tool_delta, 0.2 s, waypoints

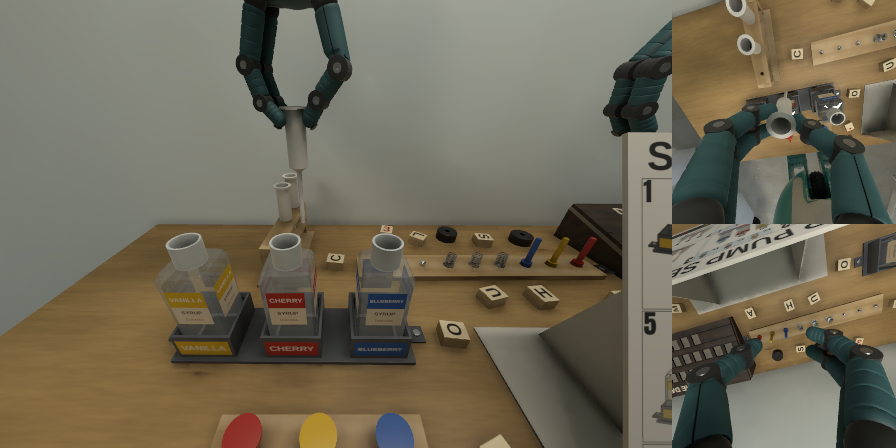R 341 22 244, -1 100 1, -97 -1 23, 48, tips 0 -33 146, 12 32 147, -12 32 147. L -42 16 269, -5 100 1, 96 5 -27, 13, tips 0 15 145, 12 -15 146, -12 -15 146. Base. Head 0 30. Camera 286, 0 50 87, 100 0 0

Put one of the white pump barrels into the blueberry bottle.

R500500500t500500500i500500500m500500500 L479544477500500500487t500489495i500509497m500509497 B500500500 E499500
